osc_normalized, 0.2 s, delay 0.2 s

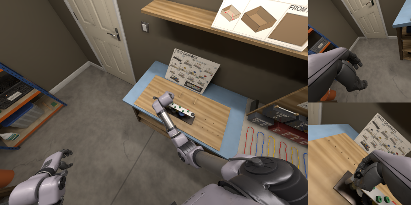R 533 -318 124, 0 2 -100, 64 -77 -1, 17, tips 15 30 124, 22 63 125, 5 61 124, -12 41 57, -27 39 52. L 440 390 206, 0 0 -100, -100 0 0, 44, tips 15 -18 124, 23 -76 126, 5 -76 125, -13 -76 122, -34 -77 109. Base. Head -29 62. Camera 216 -31 871, 41 -23 -88, -49 -87 0

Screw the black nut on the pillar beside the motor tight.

[-0.003, -0.006, -0.002, 0.005, 0.006, -0.620, 0.95, 0.000, 0.000, 0.000, 0.000, 0.000, 0.000, 0.000, 0.000, 0.000, -0.001, 0.011, -0.009, -0.002, 0.010, -0.010, 0.000, 0.000, 0.000, 0.000, 0.000, 0.000, 0.08, 0.000, 0.000, 0.000, 0.000, 0.000, 0.000, 0.000, 0.000, 0.000, 0.000, 0.000, 0.000, 0.000, 0.000, 0.000, 0.000, 0.000, 0.000, 0.000, 0.000]
